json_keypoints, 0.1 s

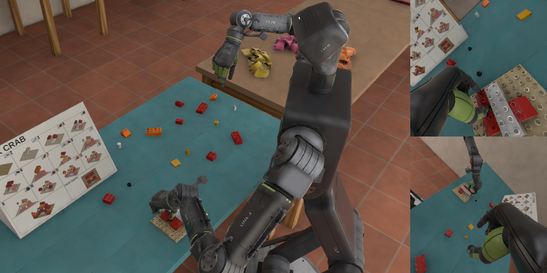R 331 -289 336, 1 -1 -100, 26 97 0, 25, tips 15 19 124, 15 75 125, 7 44 74, -10 40 66, -21 39 59. L 424 135 31, 0 -2 -100, -90 44 -1, 14, tips 15 -27 124, 15 -68 125, 7 -45 62, -10 -43 56, -22 -42 51. Base. Camera 93 977 1164, 18 -74 -65, -96 -27 4
{"right": {"points": [329.7, -288.8, 456.0, 324.8, -311.1, 336.1, 336.3, -267.6, 336.0], "thumb": [14.8, 19.1, 124.2], "index": [14.7, 74.5, 125.2], "middle": [6.6, 43.6, 73.8], "ring": [-10.0, 40.3, 65.9], "little": [-21.4, 39.2, 59.5]}, "left": {"points": [424.0, 137.0, 150.7, 408.8, 142.6, 30.5, 439.6, 127.5, 30.9], "thumb": [14.8, -27.0, 124.0], "index": [14.7, -67.6, 124.7], "middle": [6.7, -45.0, 62.3], "ring": [-10.2, -42.5, 56.0], "little": [-22.0, -42.2, 50.8]}, "base": [0.0, 0.0, 0.000]}

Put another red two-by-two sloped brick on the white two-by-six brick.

{"right": {"points": [329.7, -288.5, 456.0, 324.8, -311.0, 336.1, 336.3, -267.5, 335.9], "thumb": [14.9, 18.5, 124.2], "index": [14.7, 74.4, 125.2], "middle": [6.6, 43.7, 73.9], "ring": [-10.1, 40.5, 65.8], "little": [-21.2, 39.3, 59.7]}, "left": {"points": [422.8, 137.6, 146.8, 413.5, 140.3, 26.8, 431.5, 131.5, 26.9], "thumb": [16.3, -46.8, 117.9], "index": [17.7, -47.7, 118.7], "middle": [6.7, -44.2, 62.8], "ring": [-10.5, -42.0, 55.9], "little": [-21.6, -42.2, 50.7]}}
